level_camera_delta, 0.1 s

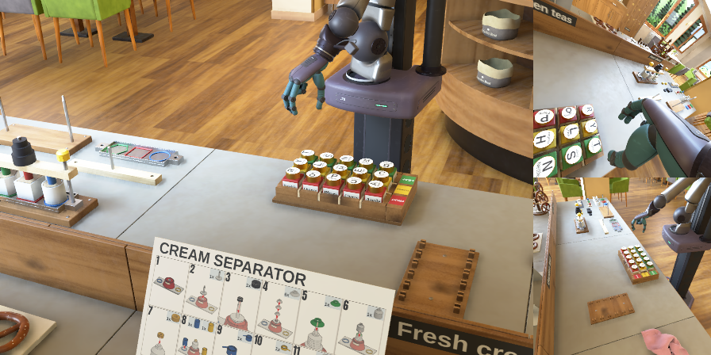R 75 659 1586, -1 100 -2, -93 -2 -36, 58, tips 15 10 125, 23 83 125, 6 84 125, -10 40 66, -22 39 60. Base. Camera 881, -2 48 88, 100 5 0

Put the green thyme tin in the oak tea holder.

done
